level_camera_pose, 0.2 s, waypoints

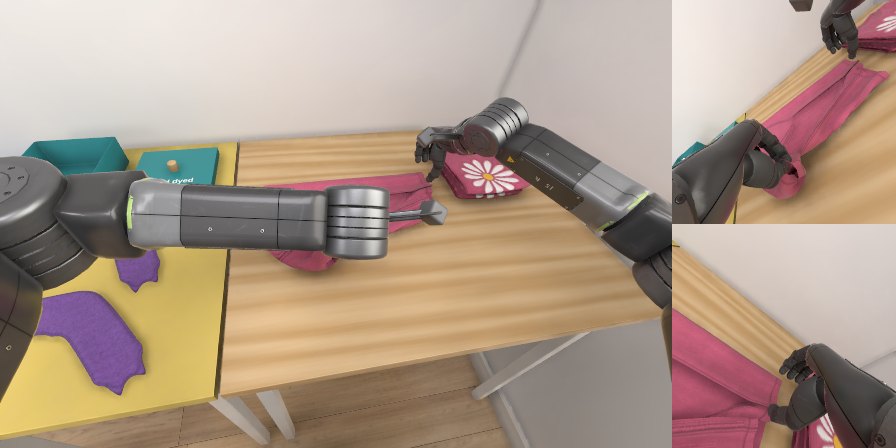R 221 404 562, -3 98 17, -17 -17 97, 47, tips 15 16 124, 21 78 126, 4 78 125, -12 79 122, -28 80 109. L 19 396 335, -2 99 13, 17 13 -98, 0, tips 10 -49 121, 18 -54 125, 3 -58 125, -12 -51 122, -27 -53 109. Base. Camera 477, 2 73 68, 100 -3 0
R555601390497598517483483597047t500500500i500500500m500500500r500500500l500500500 L505599334498599513517513402000t500500500i500500500m500500500r500500500l500500500 B500500500

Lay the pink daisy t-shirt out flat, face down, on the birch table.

R555601390497598517483482597046 L506604327497599514517514403000t509477487i502517493m501510495 B500499500
